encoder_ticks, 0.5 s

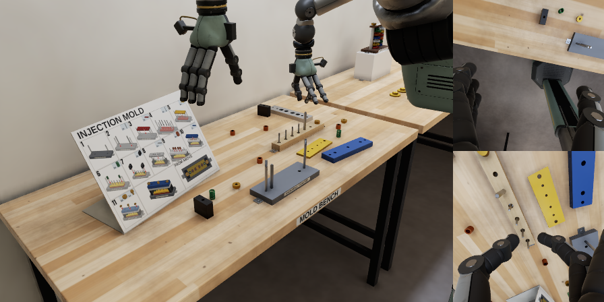R joints 105 39 -124 89 -67 16 -17, 561 -279 183, -7 3 -100, -91 42 8, 24, tips 0 -22 145, 23 99 132, 0 20 147, -23 103 129. L joints -15 136 22 119 -65 38 -126, 438 349 412, 0 0 -100, 0 -100 0, 126, tips 0 76 145, 23 -74 147, 0 -74 147, -23 -74 147. Torso joints 876. Base. Camera -83 949 655, 57 -69 -45, -78 -62 -4
3241,2489,641,3055,1285,2232,1859,24,0,-22,145,23,99,132,0,20,147,-23,103,129,1874,3596,2301,3406,1308,2476,611,126,0,76,145,23,-74,147,0,-74,147,-23,-74,147,876,0,0,2048

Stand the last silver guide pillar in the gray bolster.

3151,2510,643,2915,1312,2222,1719,24,0,-22,145,23,104,128,0,20,147,-23,103,130,1872,3594,2299,3409,1310,2471,612,126,0,76,145,23,-74,147,0,-74,147,-23,-74,147,879,0,0,2048
